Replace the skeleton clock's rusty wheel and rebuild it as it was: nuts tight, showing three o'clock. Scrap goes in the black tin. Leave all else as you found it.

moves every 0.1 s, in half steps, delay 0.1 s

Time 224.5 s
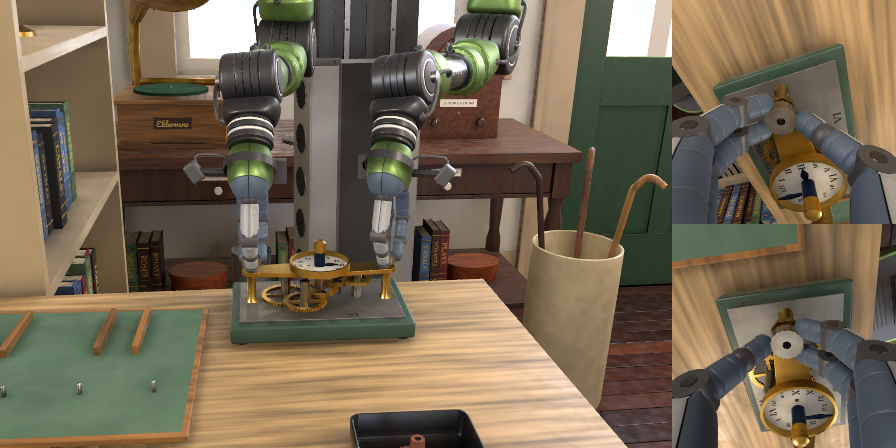C519 R468587472500600500494500600016t500483645i512517647m488515647e474529576 L513587477500600499470499404016t500517645i512483646m488484646e561525569

R502500501500450500500t500499500i500501500m500501500 L502500501502450501500t500501500i500499500m500499500
R503500502500416500500t500498500i500502500m500502500 L503502502500414500500t500503500i500498500m500498500
R503502502500382500500t500497500i500503500m500504500 L503502502500382500500t500504499i500497499m500497499
R503500502498362499500t500497500m500504500 L503502502498362499500i500497500
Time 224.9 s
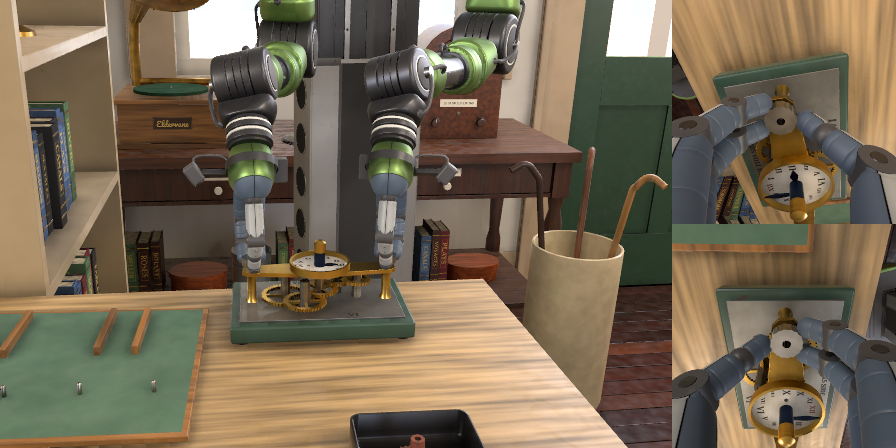C519 R468587472500600501474499596020t500481645i512519647m488517647e474529574 L513587477500600501491501400020t500519646i512482647m488482647e559525568

R503500502498350499500 L502500501498350499500i500498500
R502498501498346499500t500503500i500495499m500495499 L502500501498346499500t500497500i500503500m500502500
R503500502500344497500t500505500i500493499 L503498502498344499500i500504500m500503501
R503500502500348497500i500497499 L503498502500350497500i500504500m500503501
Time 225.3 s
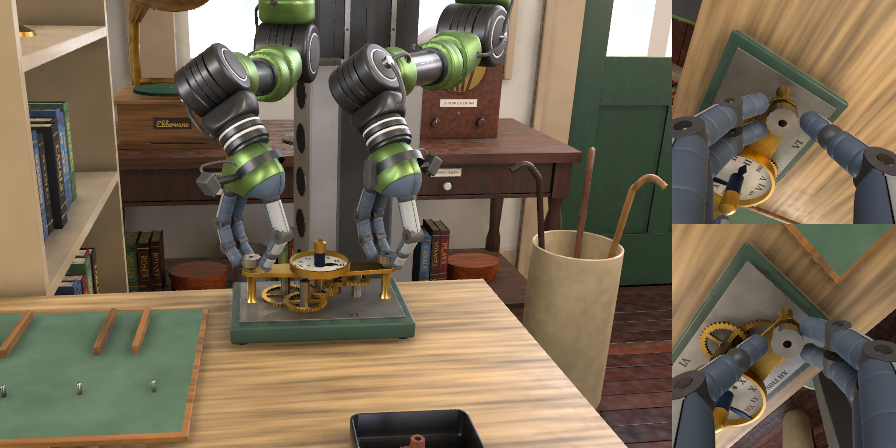C519 R469587472499600500414499551023t500479645i512520647m488519647e474530565 L514587477499600501563501422024t500521645i512480646m488480646e552520561

R503498502500386497500t500505500i500500499m500501500 L505498503500388497500t500502500i500504500m500504500
R504498501501438498500t500501500i500497499m500498500 L505498503500438497500t500502500i500499500m500505500
R503500500501514498500t500503498i500493498m500495498 L503500502500514500500i500499500m500505500
R501502498502580501500t500506497i500491498m500491497 L503502500500580500500t500498499i500502499m500502499
